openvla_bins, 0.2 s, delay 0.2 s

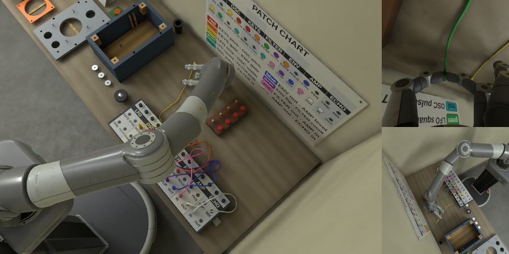R 87 -191 1285, 0 -9 100, -99 -16 -1, 3, tips 0 -16 158, 30 112 166, 0 11 160, -30 112 167. Base. Camera 1184, -2 -32 -95

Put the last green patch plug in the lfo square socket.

128 128 127 128 128 128 0 128 128 128 128 124 131 128 127 127 128 127 129 128 128 128
